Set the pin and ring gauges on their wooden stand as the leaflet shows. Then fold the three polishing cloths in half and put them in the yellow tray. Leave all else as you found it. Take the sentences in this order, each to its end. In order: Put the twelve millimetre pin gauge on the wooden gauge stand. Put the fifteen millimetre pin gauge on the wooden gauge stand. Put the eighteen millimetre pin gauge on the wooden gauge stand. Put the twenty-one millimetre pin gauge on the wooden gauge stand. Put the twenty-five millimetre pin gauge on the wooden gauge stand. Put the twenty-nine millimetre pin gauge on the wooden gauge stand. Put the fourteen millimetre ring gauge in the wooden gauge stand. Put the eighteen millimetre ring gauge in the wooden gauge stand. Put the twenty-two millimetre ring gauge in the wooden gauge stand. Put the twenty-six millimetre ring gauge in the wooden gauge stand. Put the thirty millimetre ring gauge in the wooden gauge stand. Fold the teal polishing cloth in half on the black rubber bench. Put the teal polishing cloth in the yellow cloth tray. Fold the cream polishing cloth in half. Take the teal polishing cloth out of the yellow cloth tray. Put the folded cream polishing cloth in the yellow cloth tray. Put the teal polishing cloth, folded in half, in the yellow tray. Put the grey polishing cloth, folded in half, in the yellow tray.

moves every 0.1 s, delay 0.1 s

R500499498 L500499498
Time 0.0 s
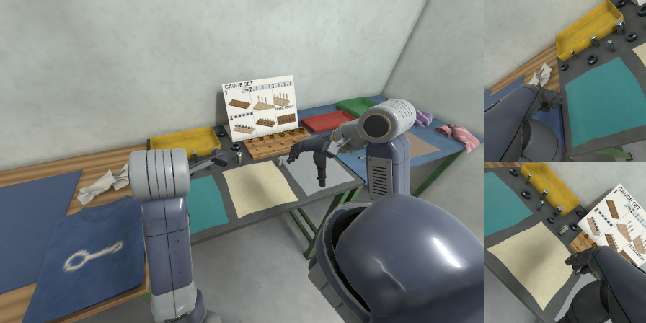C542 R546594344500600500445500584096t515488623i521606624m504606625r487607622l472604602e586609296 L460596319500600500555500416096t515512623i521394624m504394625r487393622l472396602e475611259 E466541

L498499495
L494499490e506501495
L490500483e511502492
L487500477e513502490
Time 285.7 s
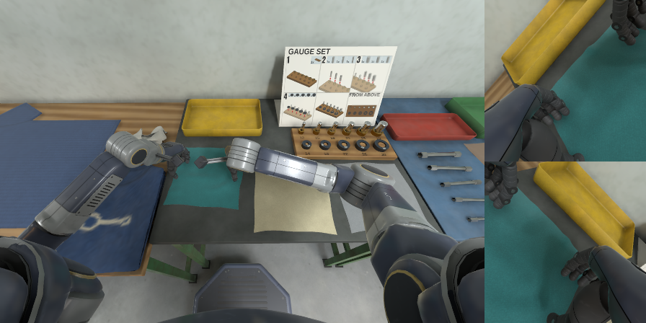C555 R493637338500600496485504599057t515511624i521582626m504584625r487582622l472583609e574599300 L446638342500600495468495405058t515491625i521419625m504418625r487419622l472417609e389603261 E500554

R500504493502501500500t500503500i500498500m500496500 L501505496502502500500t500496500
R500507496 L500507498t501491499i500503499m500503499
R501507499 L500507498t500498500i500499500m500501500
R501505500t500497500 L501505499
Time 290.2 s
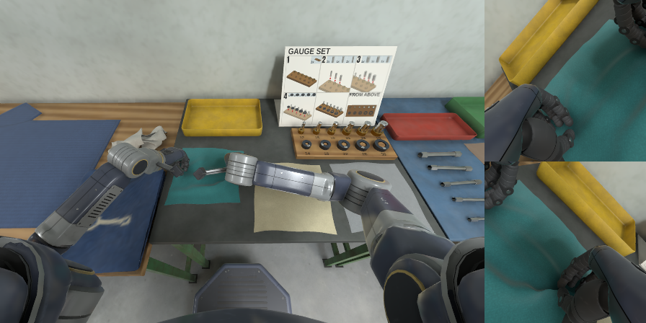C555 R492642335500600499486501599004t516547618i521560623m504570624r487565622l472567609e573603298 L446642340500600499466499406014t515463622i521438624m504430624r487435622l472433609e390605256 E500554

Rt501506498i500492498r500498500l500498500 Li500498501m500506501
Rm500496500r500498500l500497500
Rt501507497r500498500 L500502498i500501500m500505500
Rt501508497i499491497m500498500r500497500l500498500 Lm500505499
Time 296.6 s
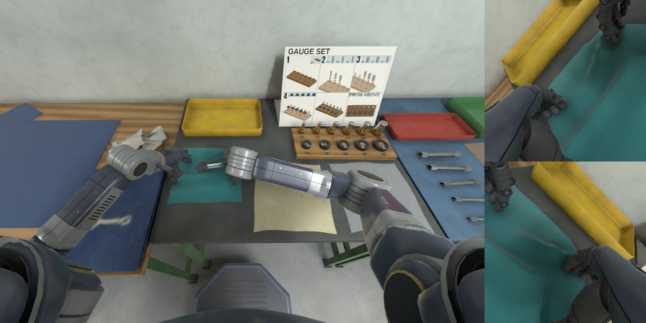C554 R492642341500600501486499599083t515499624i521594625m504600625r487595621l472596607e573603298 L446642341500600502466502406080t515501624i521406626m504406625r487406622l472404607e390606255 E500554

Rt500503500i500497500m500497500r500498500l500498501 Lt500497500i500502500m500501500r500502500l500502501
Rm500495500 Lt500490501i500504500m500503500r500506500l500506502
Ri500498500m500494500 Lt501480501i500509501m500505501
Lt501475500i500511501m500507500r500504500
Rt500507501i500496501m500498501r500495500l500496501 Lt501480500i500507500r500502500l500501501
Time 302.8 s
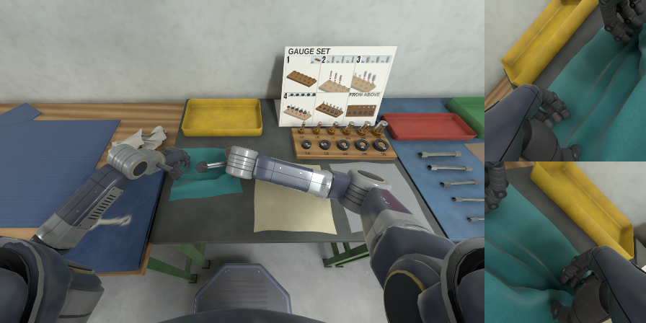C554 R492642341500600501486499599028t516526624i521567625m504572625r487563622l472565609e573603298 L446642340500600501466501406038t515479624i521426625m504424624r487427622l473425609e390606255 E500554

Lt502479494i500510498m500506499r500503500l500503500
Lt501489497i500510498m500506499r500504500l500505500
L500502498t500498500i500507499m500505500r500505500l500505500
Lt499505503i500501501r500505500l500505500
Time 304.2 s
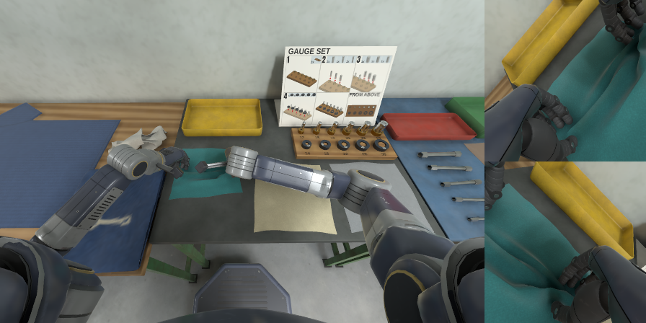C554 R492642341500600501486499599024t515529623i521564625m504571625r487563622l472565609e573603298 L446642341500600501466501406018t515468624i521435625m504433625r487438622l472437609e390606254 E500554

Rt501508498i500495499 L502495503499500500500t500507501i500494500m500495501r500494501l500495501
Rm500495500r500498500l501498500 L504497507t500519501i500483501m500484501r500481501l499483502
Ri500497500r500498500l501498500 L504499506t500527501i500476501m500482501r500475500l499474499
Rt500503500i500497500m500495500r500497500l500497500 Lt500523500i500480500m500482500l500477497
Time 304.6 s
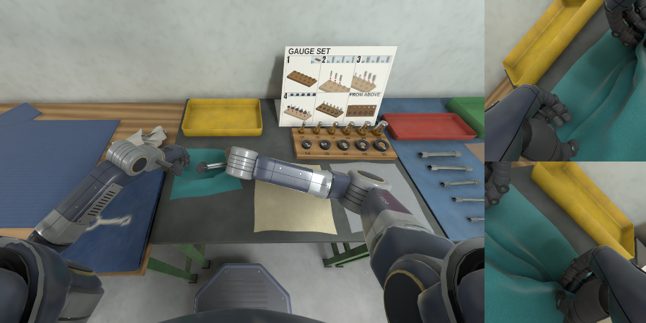C555 R492642341500600501486499599005t517541620i521558623m504565624r487562622l472563609e573603298 L447640342500600500466500406033t515476625i521428626m504427626r487431623l472430611e390605257 E500554

Ri500496499 L501500500m500488499r500487499l502487497
Rt500504499m501495499r500497500l500497500 L501501499r500493499
Rt500505499i500495499m501495500r500497500l500497500 L501503499
L500503499
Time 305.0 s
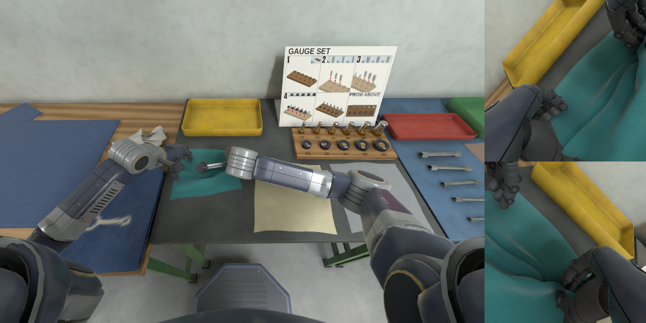C555 R492642341500600501486499599003t517542621i521557624m504562624r487558622l472560609e573603298 L448640343500600500466500406075t515498625i521408626m504409625r487409622l472407608e390605258 E500554

Ri499494499m500497500 L500503499
Rt500506498i499493498m500497499r500497500l500498500 L501504499l500499500
Rt500507498i499492498m500497499l500498500 L501503499
L501503499i500499500m500500501r500501500l500501500
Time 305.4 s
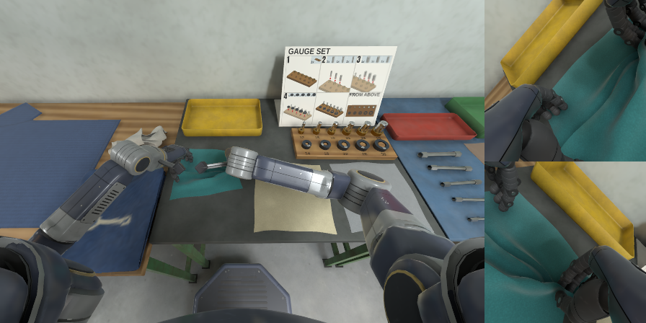C555 R492642341500600501486499599000t517542621i521557625m504558624r487556622l472558609e573603298 L447642343500600501466501406076t515499625i521408626m504408625r487408622l473407608e391606258 E500554

Rt500508497l500498500 Lt501494500i500502500m500502500r500505500l500504501
Ri500491497m500497499r500498499 Lt501488500i500505500m500504500
Rt500509497 Lt501484500i500507500m500505500l499500500
Lt501487500r500503500l499499499
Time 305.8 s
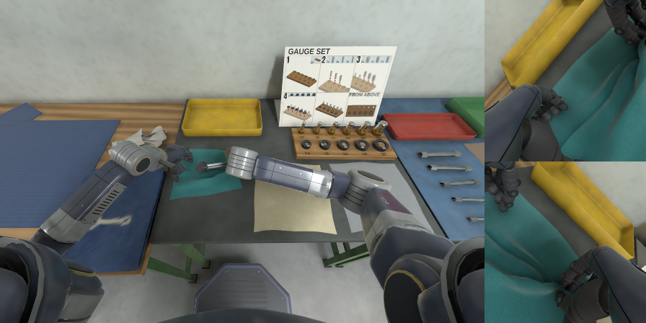C554 R492642341500600501486499599000t516542622i521557625m504558624r487554622l472555609e573603298 L447642343500600501466501406074t515498624i521410626m504408625r487412622l474414610e391606258 E500554

Rm500497499 Lt501491500m500505500r500504500l499500499
Rm500496499l501499500 Lt501494500m500505500r500505500l499501499
Lt500497500l499500499
Ri499490497r500498500 Li500502500l499499498
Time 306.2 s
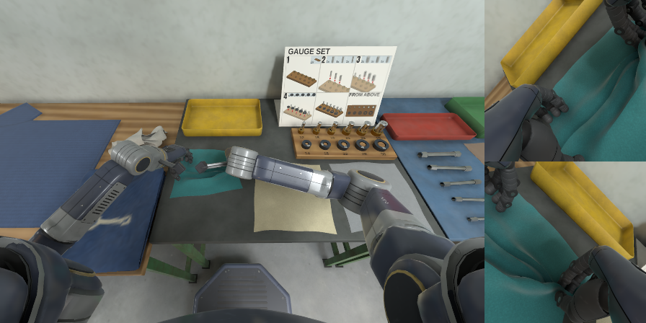C554 R492642341500600501486499599000t517542622i521557625m504557625r487553621l472555609e573603298 L447642343500600501466501406065t515492624i521413626m504412625r487416622l473417611e391606258 E500554

Lt500498500i500501500r500501500
Rt500510497 Lt500498500
Rt500511496l500499500 Lt500499500
Rm500496499 Lt501496500i500501500
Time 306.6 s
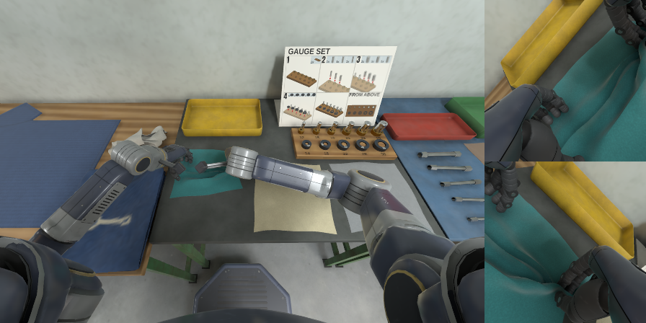C554 R492642341500600501486499599000t517541622i521556625m504557625r487552622l473554609e573603298 L447642343500600501466501406066t515493624i521413626m504412625r487418622l473417609e391606258 E500554

Lt501490500i500504500m500505500
Ri500490496 Lt501484499i500508500m500507500r500501500
Rm500495498r501498500 Lt501481499i500509500l500501500
Lt501482498i500509499m500508499r500503500l500503500
Lt501485498i500511499m500508499r500506500l500506500
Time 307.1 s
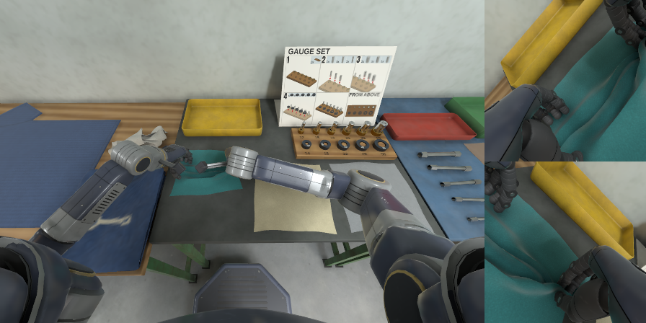C554 R492642341500600501486499599000t517541623i521556625m504557625r487552622l473553609e573603298 L447642343500600501466501406053t515484624i521417626m504417625r487419622l472417609e391606258 E500554

Lt501488498i500512499m500508500r500507500l500507500
Lt501492499i500513499m500507500r500507500l500507500
L500503497t500494499i500513499m500506500r500506500l500506500
Lt500495499i500513499m500506500r500506500l500505500
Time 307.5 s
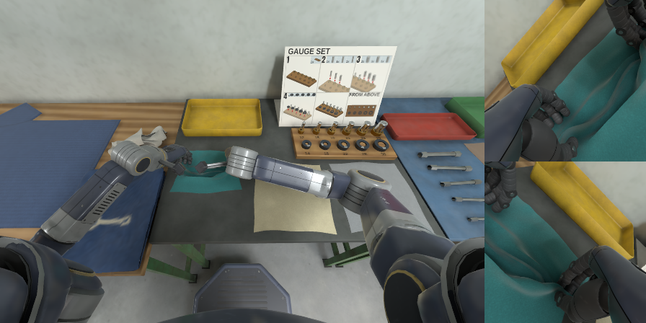C554 R492642341500600501486499599000t517541623i521556625m504556625r488551622l473553609e573603298 L447642344501600501466502406029t516468622i521422625m504427624r487426622l472425609e391606257 E500554

Lt500495499i499512499m500505500r500505500l500505500
Lt500495499i499512498m500505499r500505500l500504500
Lt500495499i499512498m500504499r500504500l500505500
Lt500496499m500504500r500504500
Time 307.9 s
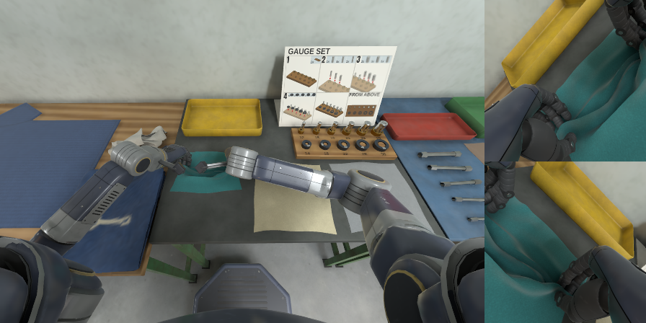C554 R492642341500600501486499599000t517541623i521556625m504556625r488551622l473553609e573603298 L448642343501600502466502406017t516463621i521429625m504433624r487433622l472431609e391606257 E500554

Lt500497499i500509498m500503500r500503500l500504500
Lt500497500i500508499m500503500r500503500
Li500508499m500503500r500503500l500503500
Lt500497500i500508499
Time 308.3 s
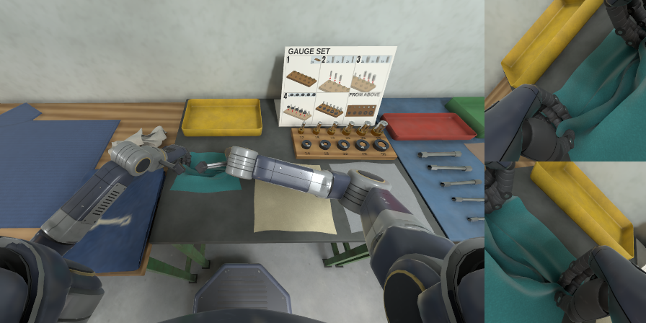C554 R492642341500600501486499599000t517541623i521556625m504556625r488551622l473553609e573603298 L448642343501600501466502406007t516458620i521435624m504438624r487437622l472436609e391606257 E500554

Lt500497499i500509498m500503500r500503500l500503500
Lt500497499i500509498m500503500r500503500l500503500
Lt500497499i500508498r500503500
Lm500502499l501502500
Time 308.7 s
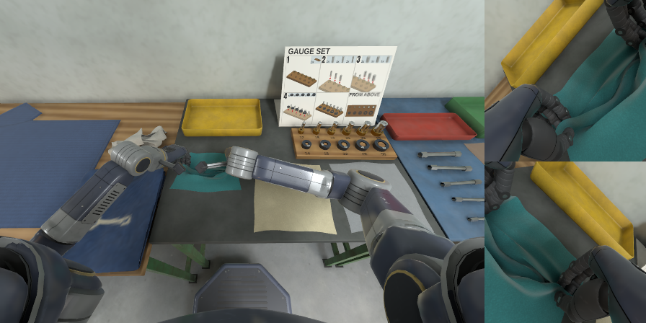C554 R492642341500600501486499599000t517541623i521556625m504556625r488551622l473553609e573603298 L448642343501600501466501406001t516456620i521438624m504441624r487441622l472439609e391606257 E500554

Lt500497499i499507498m500502499r500502500
Lt501493497i499509497m500503499l500502500
L500502498t501490496i499511497m500504499
L499501498t501489496i500512497
Lm500505498r500501500
Lt501488495i500513496m501506498r500502500l500501500
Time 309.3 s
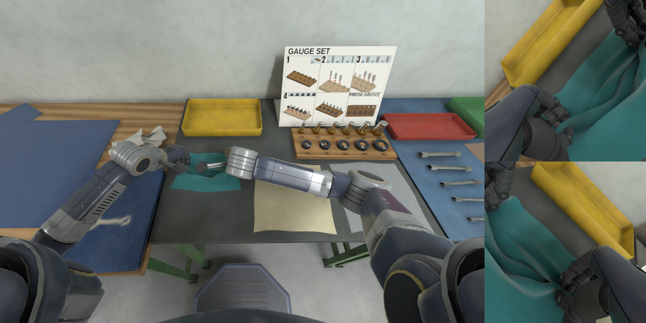C554 R492642341500600501486499599000t517541623i521556625m504556625r488551622l473553609e573603298 L448642343501600501466501406000t516455620i521440625m504442624r487444622l472442609e391606257 E500554

Lt501487494m501507498l500502500
Li499513495r500502500
hold
Li498513495m500507497l501501500
hold
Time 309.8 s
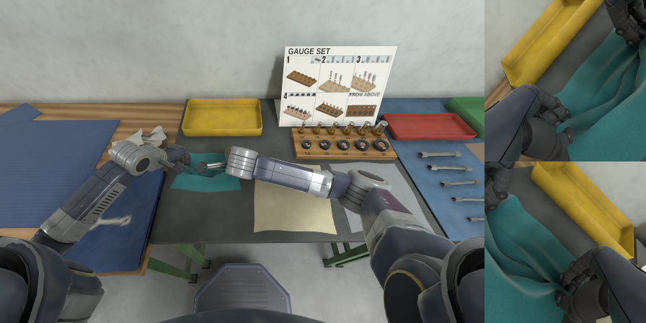C554 R492642341500600501486499599000t517541623i521556625m504556625r488551622l473553609e573603298 L447642343500600501466501406000t516455621i521440625m504442625r487447622l472444609e391606257 E500554

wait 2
R501500498 L500499498
R501497498t501517493i499486495m501494497 L500496498
R500493499t501519492 L500492499t502486494
R500489499i498485494l500499500 L501489499
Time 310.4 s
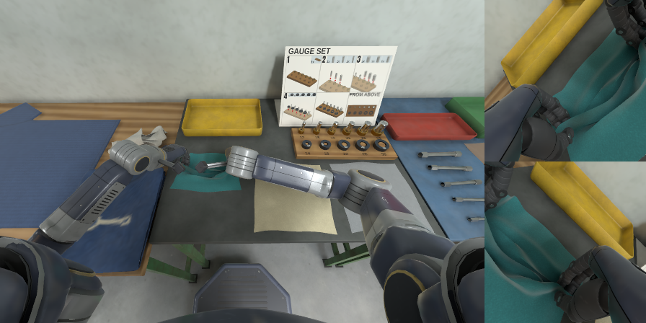C555 R493641340500600501486499599000t517542623i522556626m504556625r488551622l473553609e573603298 L447641343500600500466500406000t516455621i520440625m504442625r487447622l473445609e391606257 E500554

R501488499t501520491i498484494m500493497 L501488499
R501488499 L501489499
R501490499 L501491499i500514496m500508497
R501492500r500498499l500499500 L501492499
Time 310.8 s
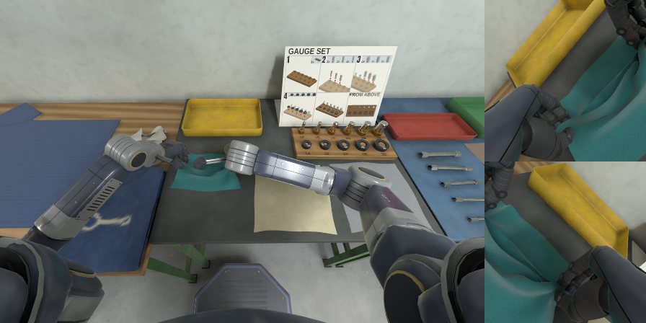C555 R492636340500600501486499599000t517541623i522556626m504556625r488551622l473552609e573601299 L447636343500600500466500406000t516455621i520440625m504442625r487447622l473445609e390604259 E500554

R501492501t501521491i497484493e501494504 L501491500i500514495r500501500l500501500
R501489501500499500500e501492505 L501489501t502484493i500514495m501508497
R502484502r500499500e501492505 L501485502500499500500r500502500
R503480503500499500500i500483493m501493497e501491506 L501480503500498500500l500501500
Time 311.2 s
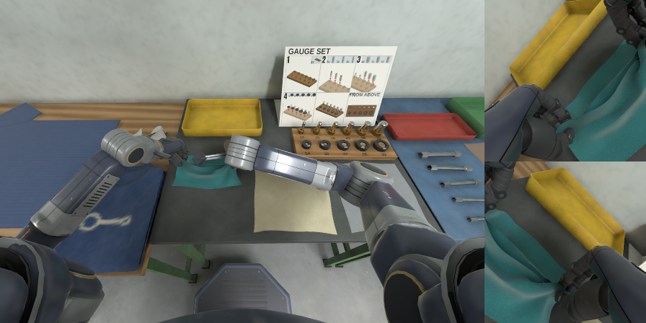C555 R493632341500600501485499599000t516542623i520557626m504556625r488550622l472551609e573599301 L448632343500600500466500406000t516456621i521441626m504443626r487447622l473446609e389603261 E500554

R503478504500498500500e501489507 L502477503500498500500
R503476505500498500500 L502476503500498501500m500509496
R503475505500498500500 L502475504500498501500i498515494e496484517
R503475504500498500500 L502475504500498500500e496484516
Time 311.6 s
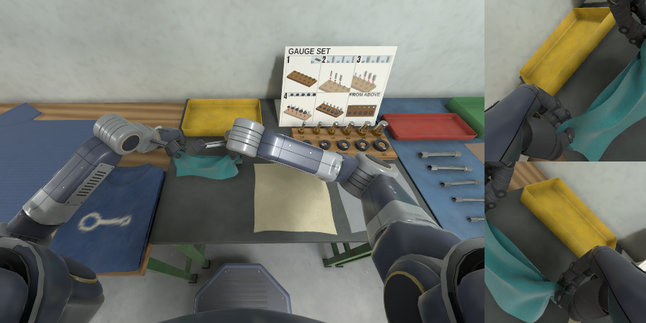C555 R494622343500600501483499599000t517542623i521557626m505556625r487550622l472551609e573594304 L448622345500600500469500405000t516456621i522441626m504443626r487449622l473446609e388598267 E500554

R502475504500498500500 L502476503500498500500e497485515
R503476505500498500500 L502476503500498500500
R503477505499498500500 L502476504500498500500
R503479504499498500500 L501479503500498500500
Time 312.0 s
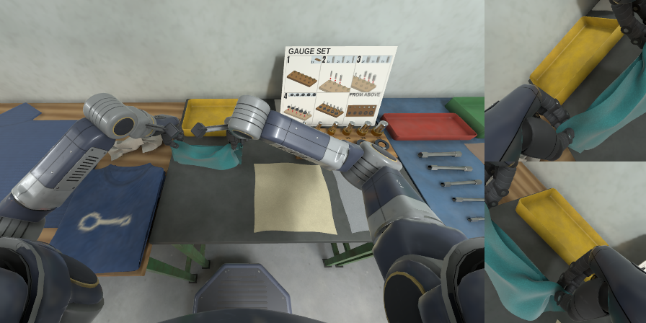C555 R495612346500600500480500598000t517542623i521557626m505556625r487550622l472551609e573589307 L449611347500600500472500404000t516456621i520441626m504443626r488449622l473446609e386591273 E500554

R502483502 L501483502
R502488501500499500500 L501488501500499500500
R502493500 L501493500
hold
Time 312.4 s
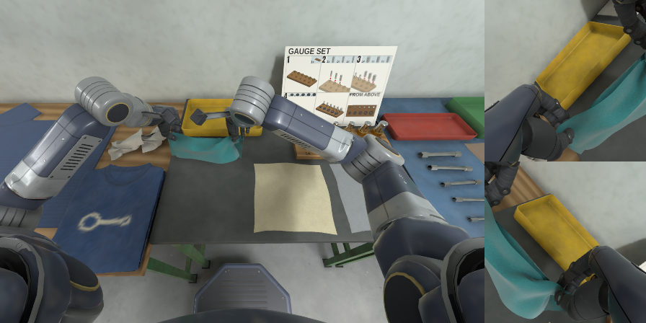C555 R495605347500600500478500597000t517542623i521557626m505556625r487550622l472551609e572585308 L449605348500600500474500404000t516456621i520441626m504443626r488449622l473446609e387587278 E500554

hold
hold
hold
hold
L500500499
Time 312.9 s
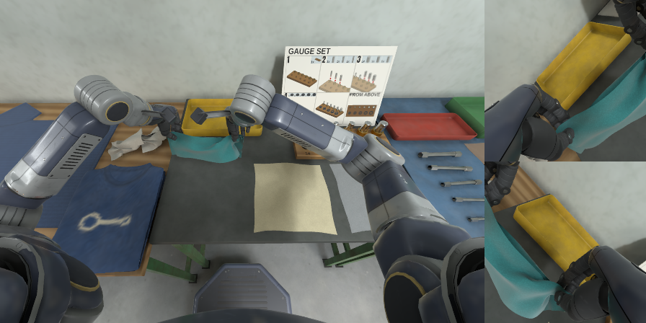C555 R495605347500600500478500597000t517542623i521557626m505556625r487550622l472551609e572585308 L449605348500600500474500404000t516456621i520441626m504443626r488449622l473446609e387587278 E500554

hold
hold
hold
hold
hold
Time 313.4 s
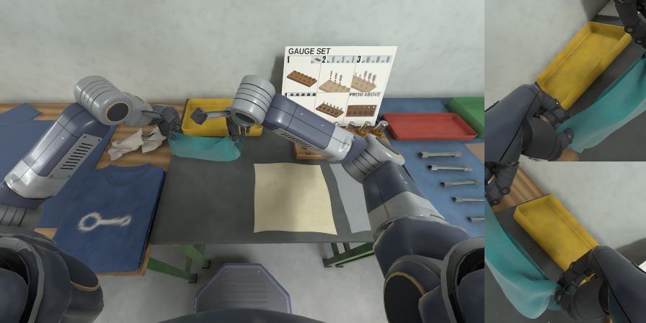C555 R495605347500600500478500597000t517542623i521557626m505556625r487550622l472551609e572585308 L449605348500600500474500404000t516456621i520441626m504443626r488449622l473446609e387587278 E500554

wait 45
R501498504501500500500 L501498504501500500500
R502496510502500500500e503495501 L501496509502500500500
R503494516503500500500e503493502 L502494515503500500500
R504493520504500500500e503494502 L502493519504500500500
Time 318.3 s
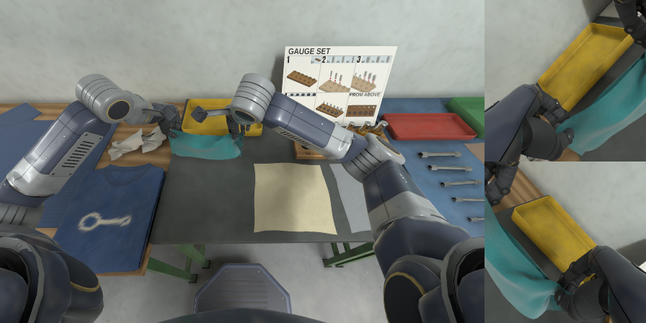C555 R495604349500600501478499597000t517542623i521557626m505556625r487550622l472551609e573584309 L449605351500600501474501404000t516456621i520441626m504443626r488449622l473446609e387586279 E500554

R504492523505500501500 L502492523504500500500
R505491525505500500500 L503491525505500500500e505492513
R505491525505500500500 L503491525505500500500
R504492525505500500500 L502492524505500501500
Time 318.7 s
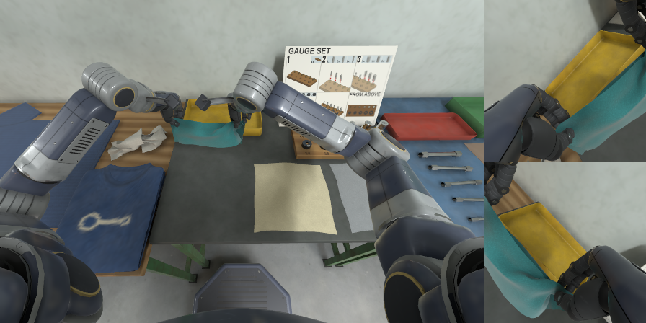C555 R497601360500600507478493597000t517542623i521557626m505556625r487550622l472551609e573581309 L450601361501600507474507404000t516456621i520441626m504443626r488449622l473446609e389584284 E500554

R504493525505500500500 L502493525505499501500
R505494526505500500500 L502494526506499500500
R505495526506500500500 L502496526506500500500
R505497526506500500500e500496501 L503497525505500500500
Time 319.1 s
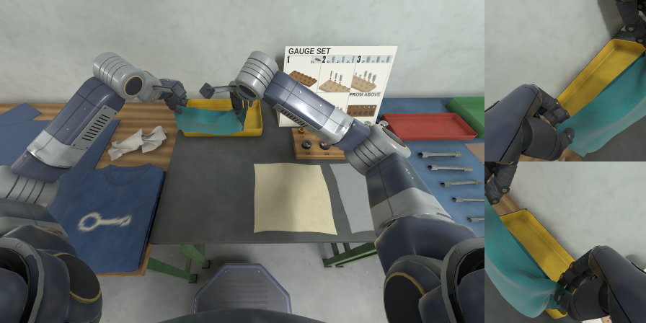C555 R498598371501599514477487597000t517542623i521557626m505556625r487550622l472551609e572579310 L451598373500599514474514404000t516456621i520441626m504443626r488449622l473446609e393582289 E500554

R505498526506500500500e500496501 L502498525506500500500
R505499527506501501500e498498501 L502499526506500500500
R505500526506501500500 L503500526506500500500
R505500526506500500500 L502500527506499500500e510498511
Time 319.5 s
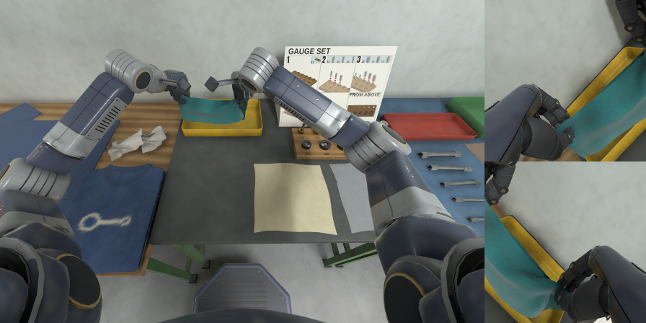C555 R500598384500598522478479595000t517542623i521557626m505556625r488550622l472551609e572578311 L453598384501598522474521406000t516456621i520441626m504443626r488449622l473446609e397582294 E500554

R504500527506500500500 L502501526506499500500e510497511
R504500527506500500500 L502500526506500501500
R505500526506500500500 L502500526506500501500
R505500526506500500500 L503500526506500500500
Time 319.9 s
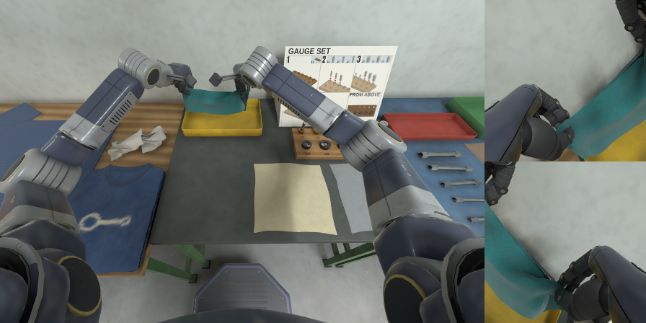C555 R501598396501596529478472593000t517542623i521557626m505556626r488550622l472551609e569577311 L454598397500596530474529408000t516456621i520441626m504443626r488449622l473446609e401581298 E500554

R505500527506500500500 L502500526506500500500
R505500527506500500500 L502500526506500500500
R504500526506500500500 L502500526506499500500
R505500526506500500500e489495503 L502501526506499500500
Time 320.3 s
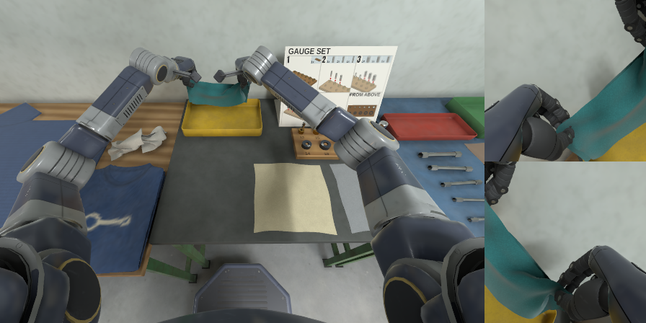C555 R503598408501593537477464591000t517542623i521557626m505556626r488549622l472551609e566577312 L456599409501593537473536411000t516456621i520441626m504443626r488449622l473446609e407581303 E500554

R505501526506501500500m500492496e487494503 L502501525506500500500
R505502525506501500500e484496503 L502502524506500500500
R503506521505500500500e484498502 L501505521505500500500
R503510517505500500500 L501510516504500500500
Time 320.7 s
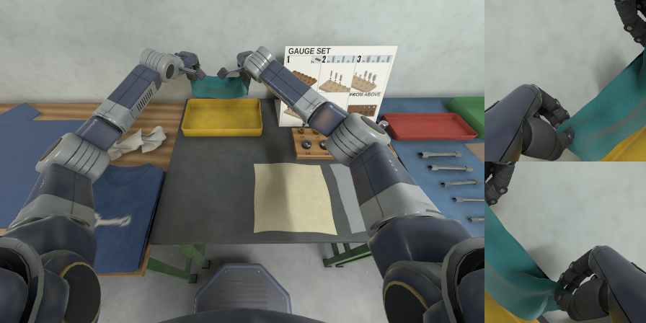C555 R504599420501590544477457588000t517542623i521557626m504556626r488549622l472551609e560575314 L457599421501590544474543414000t516456621i520441626m504443626r488449622l473446609e414579307 E500554

R503515512 L501515511503499500500
R503520507 L500520507
R502523503 L500522503
R501523500 L500523501e506505501
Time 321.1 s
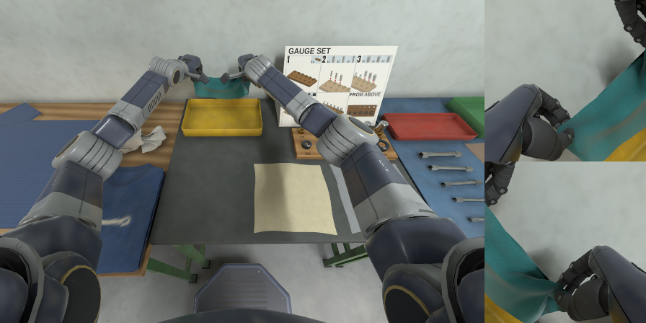C555 R505605426501588548477454586000t517542623i521557626m504556626r488549622l472551609e555576314 L458606427501588548474546415000t516456621i520441626m504443626r488449622l473446609e419581309 E500554

R502519499 L499519500
R502514499 L499513499
R502508499 L500507498
hold
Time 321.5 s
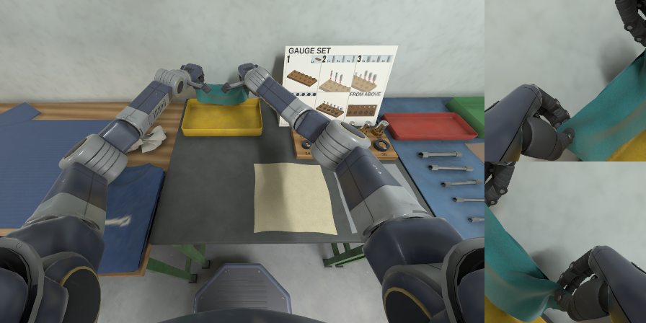C555 R505613427501588548477454586000t517542623i521557626m504556626r488549622l472551609e553579313 L458614428501588548474546415000t516456621i520441626m504443626r488449622l473446609e420583309 E500554

hold
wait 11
R502500497
R502502496499500500500 L499501497
R502505496 L499504495499500500500
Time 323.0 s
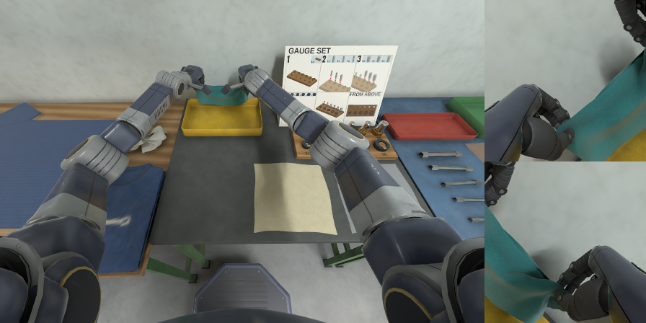C555 R505614427501588548477454586000t517542623i521557626m504556626r488549622l472551609e553579313 L458615428501588548474546415000t516456621i520441626m504443626r488449622l473446609e421584309 E500554

R502508495498500500500 L499508494497500500500
R502510493497500500500 L499510493497500500500
R502511491496500500500 L499511491497500500500
R502511489496500500500 L498511489496500500500
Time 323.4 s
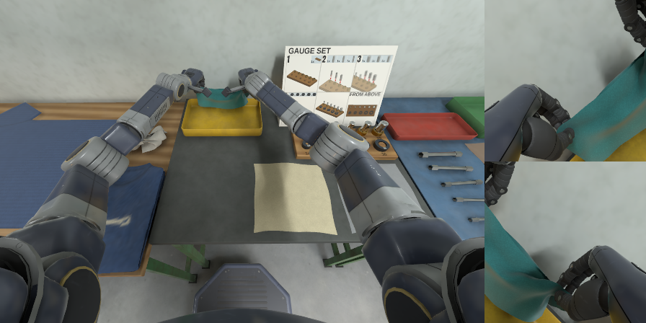C555 R505618426501589545477456587000t517542623i521557626m504556626r488549622l472551609e553580313 L458618426501589545474544414000t516456621i520441626m504443626r488449622l473446609e420585308 E500554

R502511488496501500500 L498510488496500500500
R503510487496501500500 L499509487496500501500
R503509487496500500500 L499509486496500501500
R503509486496500500500e507503498 L499509486496499500500
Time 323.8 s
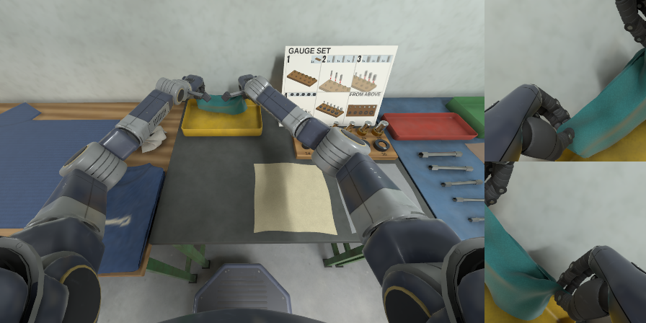C555 R505622421501592540478461589000t517542623i521557626m504556626r488549622l472551609e555583312 L458623422501591540474539412000t516456621i520441626m504443626r488449622l473446609e419587306 E500554

R502509486496500500500e506502498 L499509487496499500500
R502509487496500500500 L499509487496500500500
R502510487496500500500 L498509486496500500500
R502510487496500500500r500499500 L498509486496500500500
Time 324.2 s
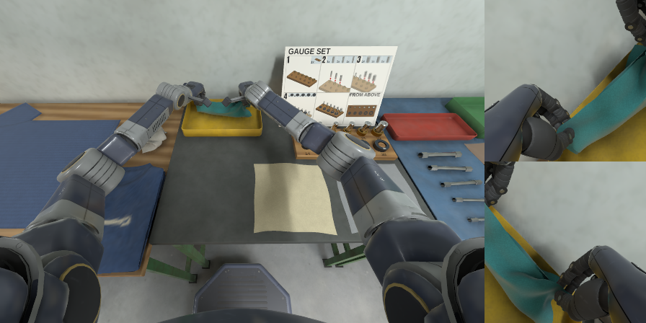C555 R505627416500594535477466591000t517542623i521557626m504556626r488549622l472551609e559585311 L458627417501594535474534410000t516456621i520441626m504443626r488449622l473446609e416590304 E500554

R503509486496501500500 L499509487496500500500
R503509486496501499500 L499509486496500500500
R503510487496500499500 L498509486496500500500
R502509487496500500500 L498509487496500500500
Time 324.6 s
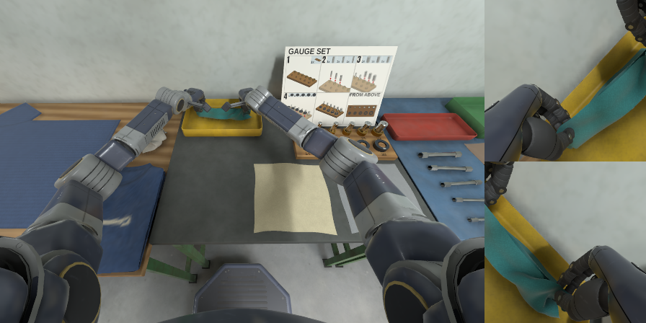C555 R505631410500596530478471593000t517542623i521557626m504556626r487549622l472551609e561588309 L458632411501595530474529408000t516456621i520441626m504443626r488449622l473446609e414592302 E500554

R502509487496500500500 L498509487496500501500
R503510487496500500500 L498509487496499501500
R503509487496500500500 L499509487496499500500
R503508489497500500500 L499507488496500500500e496500498
